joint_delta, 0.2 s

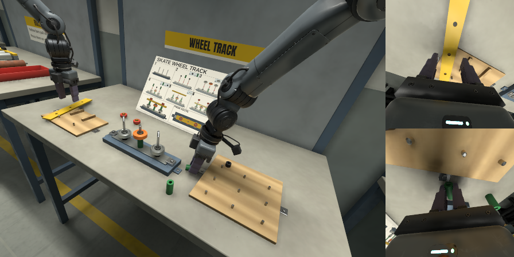R joints 61 43 -123 91 -30 -10 23, 317 -234 858, -7 21 -97, -95 -31 0, 18. L joints 68 59 -122 88 -39 -9 -49, 365 429 906, 0 0 -100, 24 -97 0, 56. Torso joints 660. Base. Camera -109 -365 1255, 82 30 -49, 41 -90 14

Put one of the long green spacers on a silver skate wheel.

R506507501512494497502482 B500500500
